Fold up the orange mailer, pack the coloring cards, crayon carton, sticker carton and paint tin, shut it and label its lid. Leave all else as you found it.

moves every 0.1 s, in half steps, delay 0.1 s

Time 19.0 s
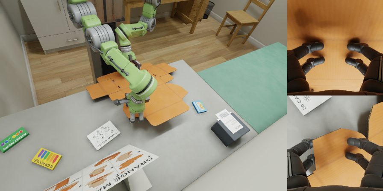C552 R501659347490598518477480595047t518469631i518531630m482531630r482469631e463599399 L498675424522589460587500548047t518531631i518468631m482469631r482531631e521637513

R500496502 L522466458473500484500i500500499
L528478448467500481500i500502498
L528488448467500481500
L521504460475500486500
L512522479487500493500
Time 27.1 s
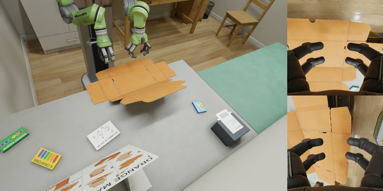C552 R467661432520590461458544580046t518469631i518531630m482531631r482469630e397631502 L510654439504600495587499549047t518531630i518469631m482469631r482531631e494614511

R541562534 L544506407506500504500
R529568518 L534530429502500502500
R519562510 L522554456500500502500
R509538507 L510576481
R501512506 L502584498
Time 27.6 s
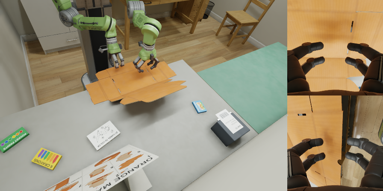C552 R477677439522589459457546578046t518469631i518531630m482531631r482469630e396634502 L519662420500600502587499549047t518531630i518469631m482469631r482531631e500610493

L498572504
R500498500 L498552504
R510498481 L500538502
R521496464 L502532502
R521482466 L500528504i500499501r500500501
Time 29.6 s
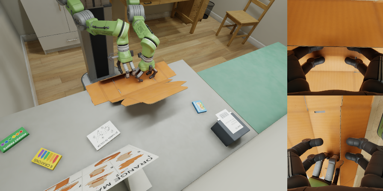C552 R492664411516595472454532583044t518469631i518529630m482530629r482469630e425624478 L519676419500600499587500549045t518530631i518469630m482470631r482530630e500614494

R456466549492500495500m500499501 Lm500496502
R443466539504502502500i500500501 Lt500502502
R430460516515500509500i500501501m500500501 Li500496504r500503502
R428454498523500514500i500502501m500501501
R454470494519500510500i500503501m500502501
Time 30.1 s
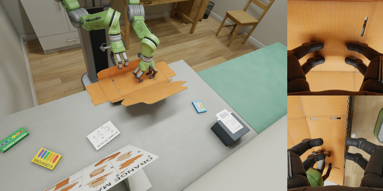C552 R477654420515595474454530583043t518469631i518528630m482528630r482469630e417623484 L519676419500600499587500549045t518530631i518469630m482470631r482531630e500614494

R484492499m500503500 Lt500502502
R498500500i500502500 Lm500495502
Li500495504
Lt500502502r500503502
hold
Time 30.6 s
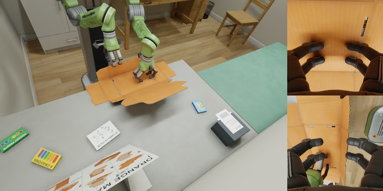C552 R473651420512597480453524585046t518469631i518531631m482531630r482469630e417621483 L519676419500600499587500549045t518531631i518470630m482469631r482531630e500614494

R500502498
R500502496500500502500 Li500494504
R502502496 Lm500495502
Lt500503502r500504502
hold
hold
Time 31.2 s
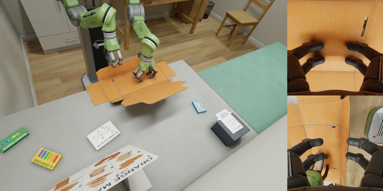C552 R473651419511597480453523585046t518469631i518531631m482531630r482469630e417621482 L519676419500600499587500549045t518531631i518470630m482469631r482531630e500614494

R492504457506500502500 Li500493504
R483506414513500507500
R489512389513500507500 Lm500495502
R496518379511500507500 Lr500504503
R498522375509500507500 Li500492504
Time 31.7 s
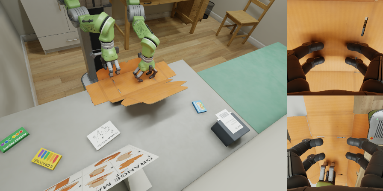C552 R471654398506599490452512587046t518469631i518531631m482531630r482469630e425614464 L519676419500600499587500549045t519531631i518470630m482469631r482531630e500614494

R498520377510500505500
R497518389508502505500
R498516400506500504500e525430412 Le498506504
R501522416504500502500 Li500491504
R501540438502500500500
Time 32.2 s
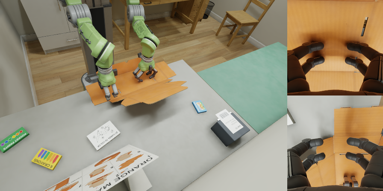C552 R470660370500600500452500587046t518469631i518531631m482531630r482469630e433595437 L519676419500600499587500549045t519531631i518470630m482469631r482531630e500614494

R502556470500500500500
R506560504
R505546531 Lr500505503
R500514548 Lt500503502i500490504
R497482558r500501500 Lm500496502
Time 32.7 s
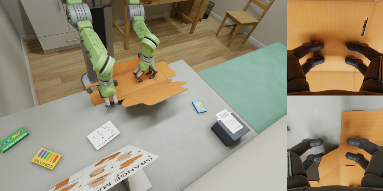C552 R470671372500600500452500588046t518469631i518531631m482531630r482468630e433600439 L519676419500600499587500549045t519531631i518470630m482469631r482531630e500614494

R501466564
R515464563r500501500
R533470559
R550482550r500502500 Lt499504502i500489505
R563496539
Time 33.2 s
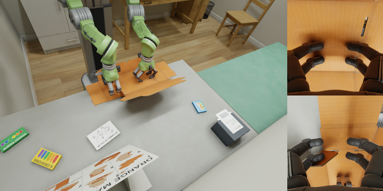C552 R474663387501600499452501588046t518469631i518531631m482531630r482468631e431607451 L519676419500600499587500549045t519531631i518470630m482469631r482531630e500614494

R566506528
R561514517
R540504503 Lt500503502
R497466484 Li500488505
R468438471500508500500t500503500i500496500m500496500r500505500
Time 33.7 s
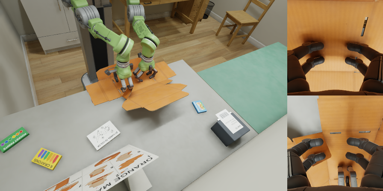C552 R486661391500600500452500588046t518469631i518531631m482531630r482470631e439604451 L519676419500600499587500549046t518531630i518469630m482468631r482531630e500614494

R464442471500524500500i500495500m500495500 Lt501503502r500506503
R476460476500544500500t500506500i500495500m500495500r500505500
R494480481502568500500i500495500m500495500r500504500
R505494484502586500500t500504500i500496500m500496500 Li500488505
R509498485500592500500 Lt500502502m500497502
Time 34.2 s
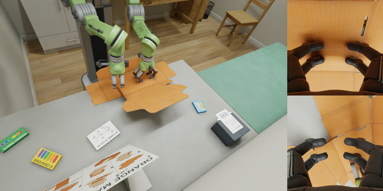C552 R482652385500600500501500600033t518475631i518525630m482525630r482476631e438600447 L519676419500600499587500548046t519532630i518469630m482468631r482531630e500614494

R507498487500592500500t500499499i500497499m500497499r500503499 Li500487505
R507498487500590500500t500499500i500499500m500499500r500501500
R507498487500590500500t500499500i500498500m500498500r500502500
R509498487500592500500t500504499i500494498m500494498r500505498 Lt500501502
R507498489500578500500t500502500i500501500m500500501r500499500
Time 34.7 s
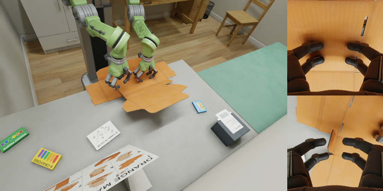C552 R484651381500600500577500563029t518476630i518521630m482521630r482479630e440600443 L519676419500600499587500548046t519531631i518469630m482468631r482531630e500614494

R504500494500542500500i500502501m500502501
hold
Lt499501502i500487505m500498502
hold
R500510496e500492498
R501534488500498500500e500490498 Lt500501502r500507503e498514502
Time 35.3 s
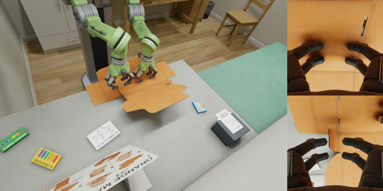C552 R484651381500600500588500548030t518477631i518523631m482523631r482477630e440599443 L519676419500600499587500548046t518531631i518469630m482468631r482531630e500614494

R501552484500496500500
R501552490
R502544496t500505500i500495500m500495500r500504500
R500542500t500506500 Lm500499502
R500534500i500495500m500495500r500505500 Lt500501502
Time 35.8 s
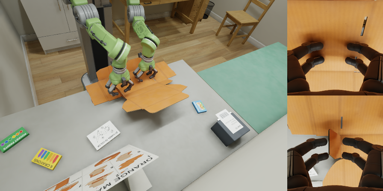C552 R484663378500600500587500550025t518480631i518521631m482521631r482479630e441599441 L519676419500600499588500548046t518531631i518469630m482468631r482531631e500615494

R500518500t500503500i500495500m500495500r500505501
R500506498t500502500r500504500 Lr500506503
R502502498t500502500r500503500
Rt500500499i500497498m500497498r500503498
Rt500503498i500493497m500493497r500507497 Lt501500502
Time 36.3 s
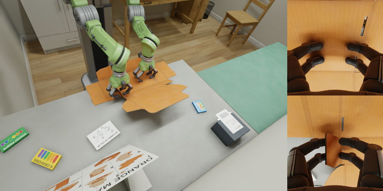C552 R484667378500600500587500550015t518484631i518515631m482515631r482485631e441600441 L519676419500600499588500548046t518531631i518469631m482468631r482531631e500615494

R500500500t500505497i500489495m500489495r500510495
Rt500506497m500489495r500509496
Rt500506497i500493497m500488494r500507497 Lm500500501
Rt500505498m500488494r500504499
Rm500488494
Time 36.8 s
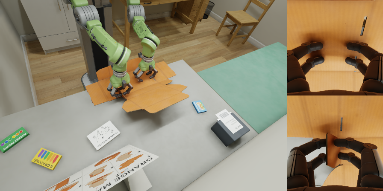C552 R485666379500600500586500550002t518488629i518506626m482513630r482494626e441600442 L519676419500600499588501548046t519530631i518468631m482468631r482532631e500615494

Lt500502502i500489505
Lr500505503
R496504504496502498500i500496498
R492506521490502495500 Lt499502502m500501501
R487510541485502493500
R486520547483502491500m500490495
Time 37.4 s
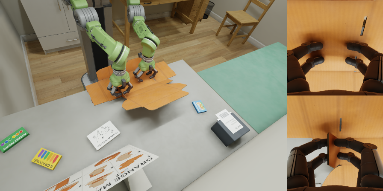C552 R485666381503600496587500550001t518488629i518506627m482511629r482494627e438606446 L519676419500600499588501548046t519530631i518468631m482468631r482532631e500615494

R488530543483502491500m500492497r500504498 Li500489505
R491538531489500493500t500502499i500496498
R496542520492500497500i500495497m500495499r500506497 Li500489505
R499544510 Lm500501500
R500540504m500497500r500508496
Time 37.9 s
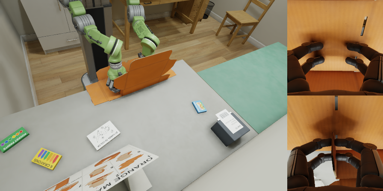C552 R483672389511598481587500550000t518490629i518505627m482507627r482491627e430622461 L519676419500600499588500548046t518531631i518468631m482469631r482532631e500615494

R500526500502500500500m500498500 Lt500502501r500504502
Rr500507497 Li500490504
hold
Lr500503503
Rt500504499i500492496m500494498r500512494 L499514510502504500500
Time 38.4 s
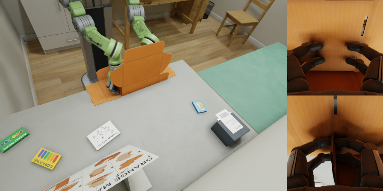C552 R483675390511598481587500549000t518490628i518505626m482507628r482491627e429623462 L519676419500600499588500548046t518531631i518469630m482469631r482532631e500615494

Rt500507496i500487492m500489494r500516490 L501474514500512498500t501501502
Rm500488494r500517489 L507436517496522496500t501501502i500493504r500503502
L517412515493532493500t500498500i500508498m500504499r500495498
L532420523493546491500t500495498i500515495m500507498r500490496
Ri500486491 L562442531491568487500t500499498i500507497m500499500r500497498
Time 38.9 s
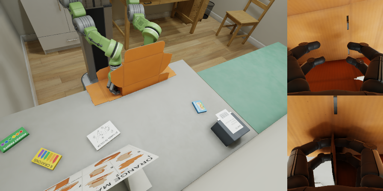C552 R483675389511598481587500549000t518490628i518506626m482507628r482491627e429623462 L523661423504600493597498524047t519530632i518468632m482472630r482530631e500614499

L585460539489588485500t500500498i500502500m500500499r500499499
L597468544487596483500t500502500i500498500m500495501r500503500
L597474542486596481500
L592484530486592481500
R498512504 L584506507486582479500
